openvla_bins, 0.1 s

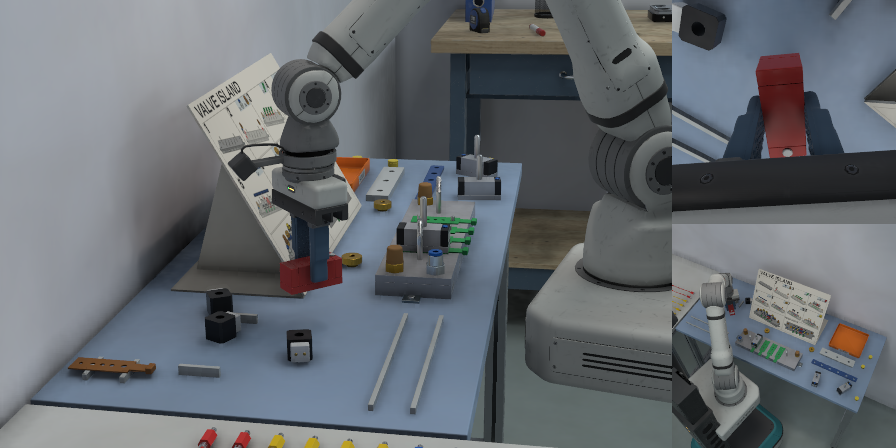R -31 54 1408, 2 95 31, -51 -26 82, 29. Camera 566, -2 -95 -31

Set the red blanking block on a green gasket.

136 112 139 127 138 130 0
